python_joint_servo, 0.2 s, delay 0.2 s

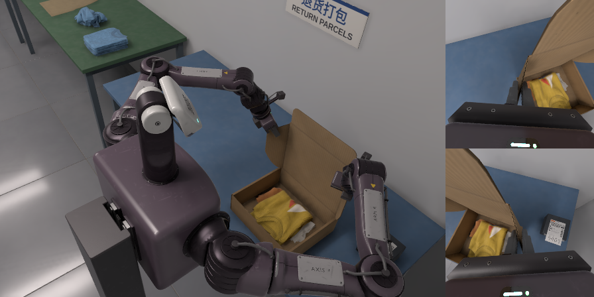R joints 82 47 -79 92 -64 -16 107, 637 -169 1105, 50 21 -84, 38 -92 0, 9. L joints 96 47 -97 90 -56 -6 107, 646 179 1106, 48 -23 -85, -43 -90 0, 7. Torso joints 844. Base. Camera -192 -499 2042, 46 54 -70, 78 -62 4
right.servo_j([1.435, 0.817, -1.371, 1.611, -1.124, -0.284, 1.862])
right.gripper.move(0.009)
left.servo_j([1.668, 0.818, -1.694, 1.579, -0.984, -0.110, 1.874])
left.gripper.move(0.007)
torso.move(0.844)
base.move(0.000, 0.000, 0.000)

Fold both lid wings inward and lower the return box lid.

right.servo_j([1.440, 0.808, -1.374, 1.606, -1.135, -0.288, 1.868])
left.servo_j([1.669, 0.814, -1.695, 1.577, -0.986, -0.111, 1.879])
left.gripper.move(0.009)
